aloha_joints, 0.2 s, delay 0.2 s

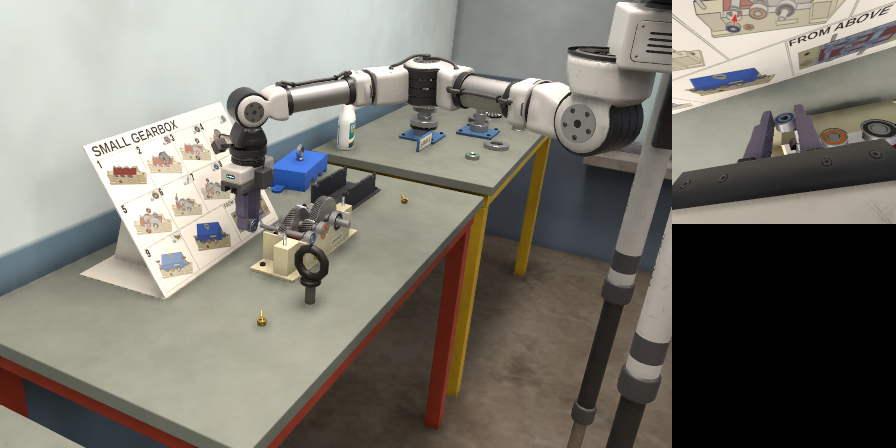R joints 37 90 -97 80 91 -83 -127, 837 28 73, 0 0 -100, -18 -98 0, 27. Torso joints 589. Base. Camera 360 1086 569, 25 -88 -40, -96 -29 5
[0.644, 1.571, -1.686, 1.389, 1.588, -1.457, -2.213, 0.24, 0.589, 0.000, 0.000, 0.000]

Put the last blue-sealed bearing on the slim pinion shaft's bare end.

[0.671, 1.570, -1.684, 1.412, 1.583, -1.458, -2.218, 0.22, 0.589, 0.000, 0.000, 0.000]
